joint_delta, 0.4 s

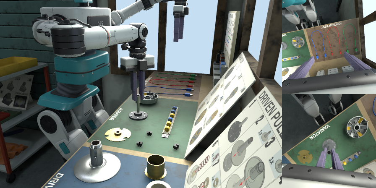R joints 89 42 -89 118 -91 91 -64, 387 -150 889, 1 -1 -100, 65 76 0, 20. L joints 128 51 -109 91 -66 101 -141, 460 300 1081, 0 0 -100, 0 100 0, 128. Torso joints 324. Base. Camera 680 -951 1217, -31 89 -35, 94 33 0

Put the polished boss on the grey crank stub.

R489500493500485490500480 B500500500
